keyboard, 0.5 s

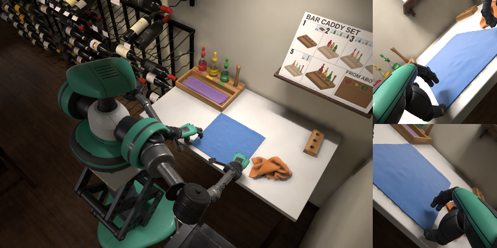R 231 1128 670, 8 98 16, 47 -18 87, 46, tips 15 16 124, 24 78 126, 6 78 126, -10 40 66, -21 39 59. L 37 1126 835, 29 94 19, -80 34 -48, 46, tips 15 -16 124, 24 -77 125, 7 -78 125, -10 -40 66, -22 -39 60. Base. Camera 1169, -1 77 64, 100 1 0

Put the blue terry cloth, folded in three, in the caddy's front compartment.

R> d20 r22 w28 k5 e5 j4 L> d25 r22 w23 k5 q8 j7 x1
